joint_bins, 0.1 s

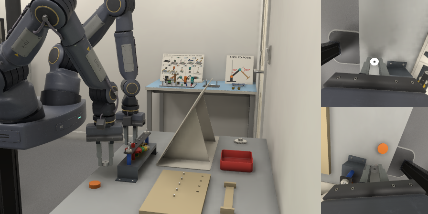R joints 15 50 23 123 -78 38 -35, 364 -152 843, 0 0 -100, -94 -34 0, 23. L joints -26 58 -28 124 37 7 62, 349 159 811, 0 0 -100, 100 0 0, 23. Torso joints 580. Base. Camera 782 -1205 1257, -22 95 -21, 97 22 1

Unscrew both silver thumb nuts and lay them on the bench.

127 137 120 127 113 123 158 39 129 130 129 127 128 126 128 39 128 128 128 128
